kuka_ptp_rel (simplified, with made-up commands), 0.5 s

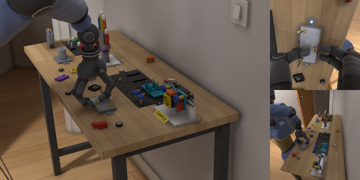R joints 135 36 -124 130 -64 23 -19, 584 -170 18, 0 0 -100, -95 -30 0, 27, tips 0 -26 159, 15 24 161, -15 24 160. Torso joints 404. Base. Camera 450 -1667 759, 17 89 -42, 98 -21 -5

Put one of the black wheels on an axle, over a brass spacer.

PTP_REL {A1 3.33, A2 -2.66, A3 4.00, A4 0.99, A5 0.09, A6 5.25, A7 5.02}
GRIP(27.0)
